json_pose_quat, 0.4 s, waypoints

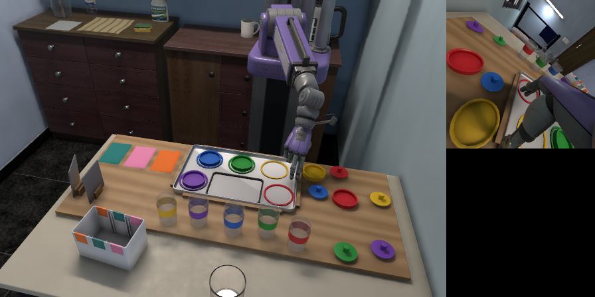R 606 180 903, 0 -1 -100, 99 -11 1, 93, tips 15 -8 122, 24 102 120, 6 103 123, -8 32 78, -18 32 70. Base. Camera 1564 181 1662, -77 -22 -60, -29 96 2
{"arm": {"position": [0.606, 0.180, 0.903], "rotation": [0.004, 0.745, 0.667, 0.000], "gripper": 0.093, "thumb": [0.015, -0.008, 0.122], "index": [0.024, 0.102, 0.120], "middle": [0.006, 0.103, 0.123], "ring": [-0.008, 0.032, 0.078], "little": [-0.018, 0.032, 0.070]}, "base": [0.000, 0.000, 0.000]}

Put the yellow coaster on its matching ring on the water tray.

{"arm": {"position": [0.573, 0.231, 0.896], "rotation": [0.001, 0.796, 0.605, 0.001], "index": [0.023, 0.103, 0.120], "ring": [-0.008, 0.031, 0.077], "little": [-0.018, 0.032, 0.071]}}
